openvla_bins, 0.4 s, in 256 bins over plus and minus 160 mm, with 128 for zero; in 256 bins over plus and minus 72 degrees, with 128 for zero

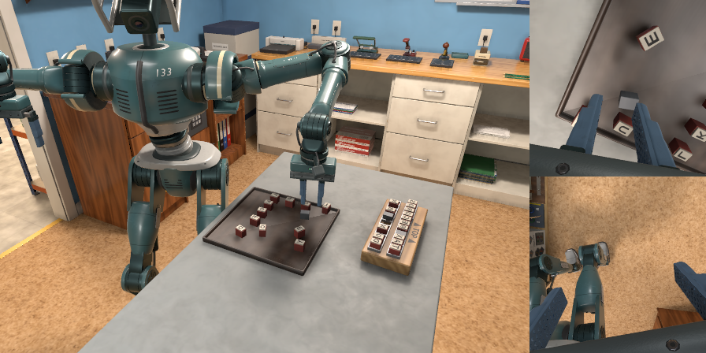R -657 -94 1003, 1 87 50, -100 -4 8, 110. L 124 62 999, 2 86 50, -98 -9 20, 32. Base. Camera 1488, -1 -87 -50

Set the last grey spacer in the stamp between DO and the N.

128 128 128 128 128 128 255 120 131 141 128 126 127 74 128 128 128
